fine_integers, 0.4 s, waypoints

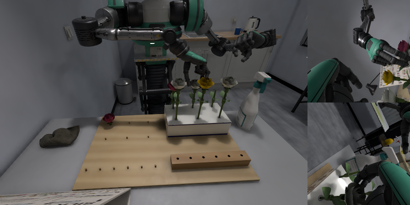R 407 132 1004, 30 9 -95, -18 98 4, 50, tips 14 14 124, 24 79 126, 5 79 125, -10 43 56, -22 42 51. L 422 292 1108, 73 -52 -45, 24 81 -53, 10, tips 15 -29 124, 15 -65 125, 6 -43 74, -10 -40 66, -22 -39 59. Base. Camera 961 -97 1272, -84 6 -54, 9 100 -3
40748,13180,100416,-2477,28206,903,5009,1354,1372,12449,2427,7876,12558,549,7887,12528,-982,4259,5601,-2187,4162,5095,42172,29227,110837,-235,21346,-7702,1025,1473,-2886,12391,1493,-6502,12540,647,-4321,7387,-980,-3998,6592,-2152,-3941,5931,0,0,0

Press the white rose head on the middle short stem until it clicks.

40875,13300,101141,-2942,30628,231,5507,1500,1148,12449,2427,8176,12558,664,8146,12526,-973,4046,6096,-2202,4002,5552,42189,29230,110817,-234,21348,-7704,963,1472,-2897,12390,1455,-6522,12528,640,-4330,7407,-981,-4000,6603,-2094,-3966,5841,1,2,-2
